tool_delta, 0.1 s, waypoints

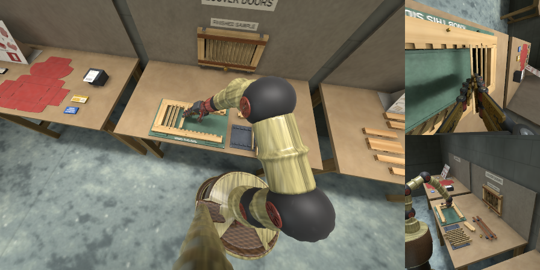R -109 767 486, -69 71 18, -69 -71 13, 5. Base. Head 11 66. Camera 846, 0 91 40, 100 0 0

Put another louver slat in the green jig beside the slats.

R501500506500500500495 B500500500 E497498
